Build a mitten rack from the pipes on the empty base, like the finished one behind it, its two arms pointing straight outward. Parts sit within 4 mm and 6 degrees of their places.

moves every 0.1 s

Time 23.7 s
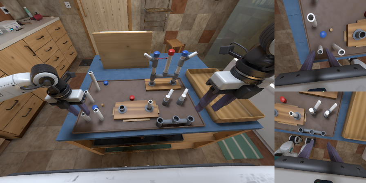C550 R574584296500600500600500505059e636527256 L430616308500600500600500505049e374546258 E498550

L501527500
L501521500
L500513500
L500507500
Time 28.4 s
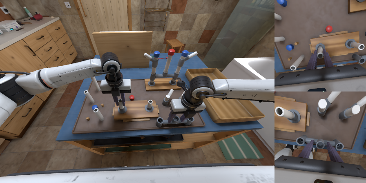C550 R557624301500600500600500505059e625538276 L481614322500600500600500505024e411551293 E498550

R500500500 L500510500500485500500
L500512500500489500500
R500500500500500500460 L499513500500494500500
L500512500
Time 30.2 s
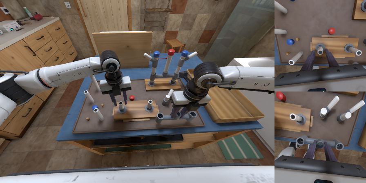C550 R554610303500600500600500505034e625533277 L480611322500600500598500522045e411551294 E498550

R471468511 L485472505500501500500
R464473514 L474476509500503500500
R460477516 L461479513499504500500
R458480516 L453484516499504500500
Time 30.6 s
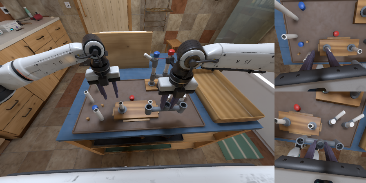C550 R540599308500600500600500505034e612527289 L469601326500600500598500518049e404545291 E498550

R457483516e461489524 L450488517500504500500
R456486517e460489521 L450492516500504500500
R456488517e459491518 L450494517500504500500
R456491517 L450497517500505501500
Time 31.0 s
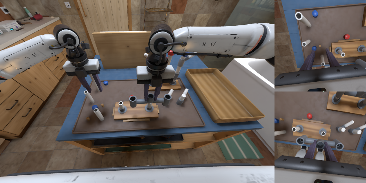C550 R518592317500600499600500505034e593522299 L444597334501600500599499511049e393542283 E498550

R457494517 L450500517501505501500
R462499514 L456505515501504500500
R472506510 L467510511
R484510507 L480513506500501501500
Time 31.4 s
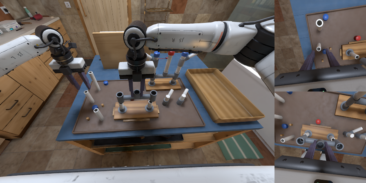C550 R504592322500600499600500505034e577523304 L428599340501600500600499506049e387542277 E498550

R494512503 L493513502500501501500
R499510501 L499510500
R500506500 L500507500
R501503500
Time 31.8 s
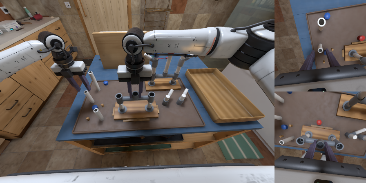C550 R502597323500600500600500505034e575525304 L426604340500600500600500505049e387544277 E498550

hold
hold
hold
R500502500 L500510500
R501506500 L500520500
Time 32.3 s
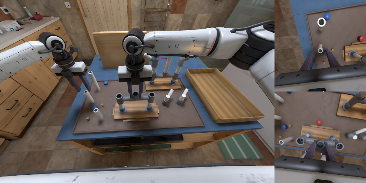C550 R502597323500600500600500505034e575525304 L426605340500600500600500505049e387544277 E498550

R501508500 L500528500
R500507500 L501530500
R499506500 L500524500
R499506500 L500515500500500500460
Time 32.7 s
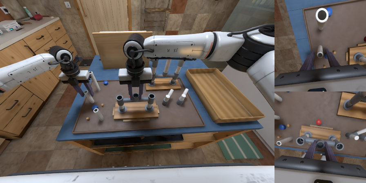C550 R502600323500600500600500505034e575527304 L426617340500600500600500505049e387549276 E498550

R500508500 L500507500500500500460
R501511500 L500502500500500500460
R500511500
R500510500 L500500500500500500465
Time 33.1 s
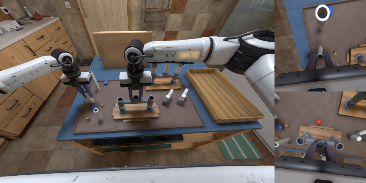C550 R502604323500600500600500505034e575529305 L426619340500600500600500505025e387549276 E498550

R500506500
hold
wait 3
R500501500500500500521
hold
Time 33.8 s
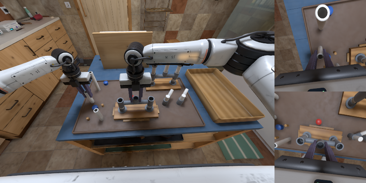C550 R502606323500600500600500505034e575530305 L426619340500600500600500505024e387549276 E498550

hold
hold
hold
hold
R500497500 L500496500
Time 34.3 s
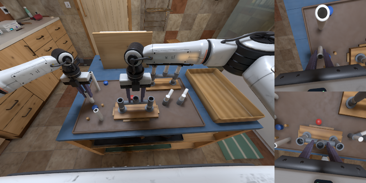C550 R502606323500600500600500505055e575530305 L426619340500600500600500505024e387549276 E498550

R500491500 L500489500
R500485500 L500483500
R500482500 L500478500
R506480499500502500494 L505473499
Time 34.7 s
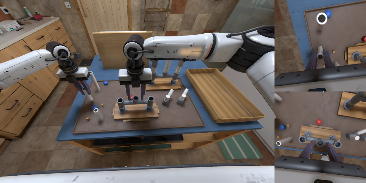C550 R503600323500600500600500505055e575527304 L426611340500600500600500505024e387547276 E498550

R515480499500505500500 L513468497
R528485498499507500500 L525466496500501500500
R543493497500510500500e539492489 L536469494
R552500496500512500500 L542474493500501500500
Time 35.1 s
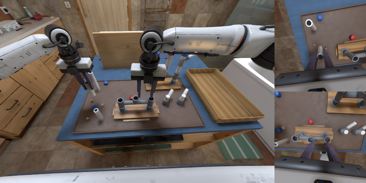C550 R518594322499600500600501492049e587523301 L439597338500600500600500504024e390542280 E498550

R554505496499513500500 L546477493500502500500
R554508497499513499500 L547480493
R553511496500513499500 L548483492499501500500e524484519
R553512496500513499500 L548486492e525480517
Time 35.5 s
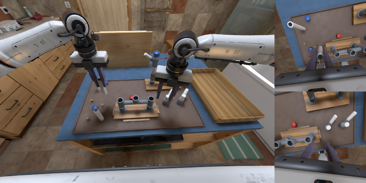C550 R538597320499600500597501474049e608525291 L458589335500600500600500502024e400537289 E498550

R553513496499512499500 L549486492500501500500e530486518
R552514497500512500500 L550488492500502499500e532490517
R552516496500513500500 L549489492e532484514
R551517496500513499500 L549490492500501500500e536482513
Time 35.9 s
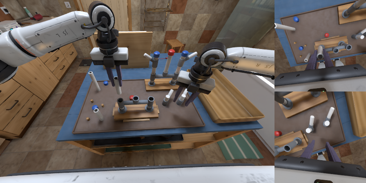C550 R565605318499600500589501454049e625529276 L482583331500600500600500500024e415530296 E498550

R550519497500512499500 L550491492500501500500e539489512
R543519498500511500500 L550492492500501499500e540492510
R532518498500509499500 L550493492500502499500
R519513498500505499500 L550495492
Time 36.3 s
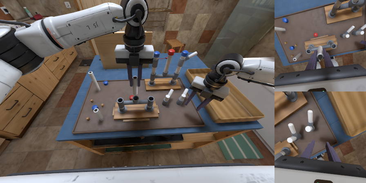C550 R582613317500600500581500441049e633533264 L505579327499600499600501498024e433526301 E498550

L550497493
R501501500 L544501493501501499500
L534505494
L521509497500501499500
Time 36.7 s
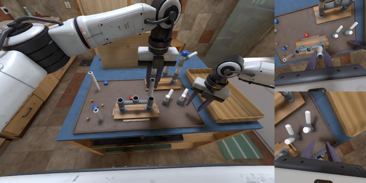C550 R583614317500600500580500440049e634534263 L521580324500600500600500497024e451525301 E498550

L509511499
L502510500500500500500
L499506500
L499503500
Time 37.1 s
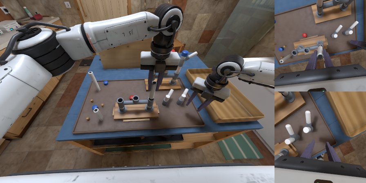C550 R583614317500600500580500440049e634534263 L523584324500600500600500497024e453527301 E498550

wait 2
L500500500
hold
L501502500
L501505501
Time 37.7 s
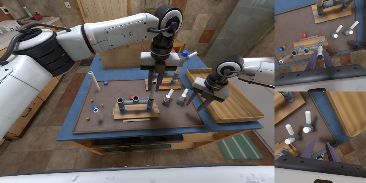C550 R583614317500600500580500440049e634534263 L524585324500600500600500497024e453527301 E498550

L501507501500499500500
L500507500500497500500
L500506500500493500500
L500506500500487500500
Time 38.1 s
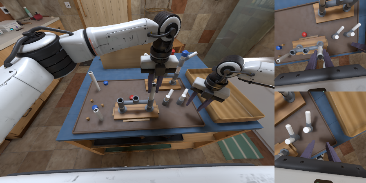C550 R583614317500600500580500440049e634534263 L524588324500600499600500502024e453529301 E498550

L500508500500485500500
L500511500500487500500
L500512500500491500500
L500511500
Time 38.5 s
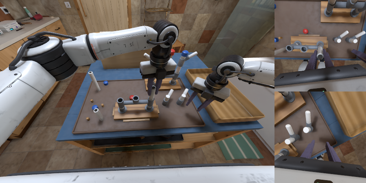C550 R583614317500600500580500440049e634534263 L524592324500600499598500521024e453531302 E498550

L500508500
hold
hold
L500500500
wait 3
L500500500500500500521
hold
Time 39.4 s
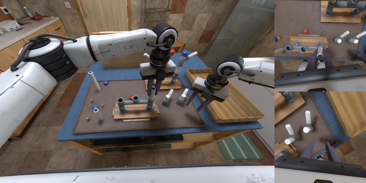C550 R583614317500600500580500440049e634534263 L524594324500600499598500522024e452532302 E498550

hold
hold
hold
hold
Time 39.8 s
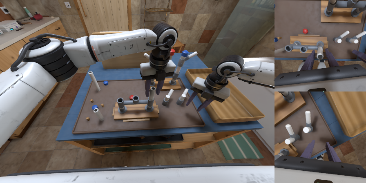C550 R583614317500600500580500440049e634534263 L524594324500600499598500522045e452532302 E498550

L500496500
L500488500
L500478500
L500470500
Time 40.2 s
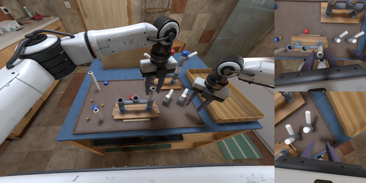C550 R583614317500600500580500440049e634534263 L524588324500600499598500522045e453529301 E498550

R498498501 L496470502500500500504
R492492505 L486478506
R483486511 L474486512500501500500
R473484516 L462492517500502500500
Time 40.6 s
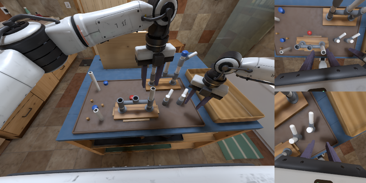C550 R580611318500600500580500440049e631533267 L519579326500600500598500522049e448524301 E498550

R466485520 L455495521500502500500
R463486522 L453497522500502500500
R462489522 L453498521500503500500
R463493521500501500500 L453499521500503500500
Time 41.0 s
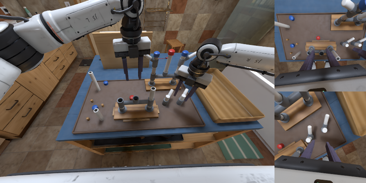C550 R563604328500600500580500440049e621530281 L497576337501600500598499517049e432524301 E498550

R467498519e474495524 L453500522500502501500
R476504514 L453501522500502501500
R486509509 L454502521500503500500
R495512504 L454502521
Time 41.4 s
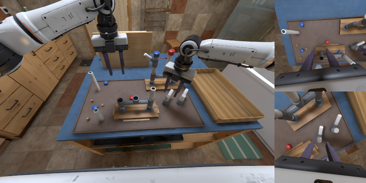C550 R552605335500600500580499440049e611530290 L479577345501600500599500514049e421525298 E498550

R499511501 L453502522500502501500
R500508500 L453503522501503501500
L454504522
R500501500 L454505522500502500500
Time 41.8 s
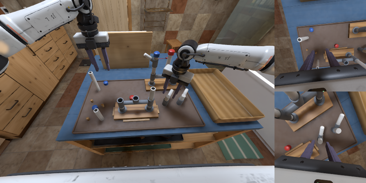C550 R552609335500600500580500440049e611531290 L458578355500600500599500510049e413526295 E498550

L454506521500503501500
L454508521501503501500
L458510520
L467513515500501501500
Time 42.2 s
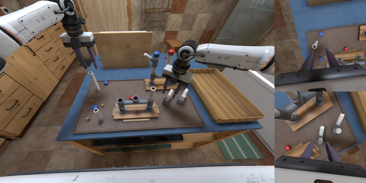C550 R552609335500600500580500440049e611531290 L435582365501600500600499507049e412527295 E498550

L480515510500502501500
L492514505
L498511501
L500507500
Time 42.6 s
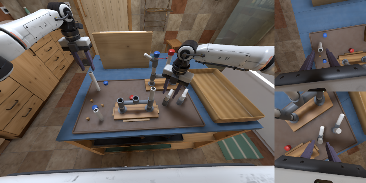C550 R552609335500600500580500440049e611531290 L430588368500600500600500505049e413530296 E498550

hold
L500501500
hold
hold
R500510500
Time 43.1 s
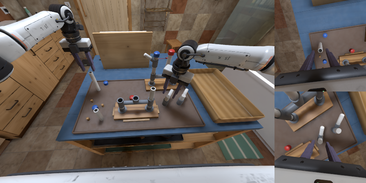C550 R552609335500600500580500440049e611531290 L430589368500600500600500505049e412530295 E498550

R500520501
R500522501
R500519500
R500511500 L500500500
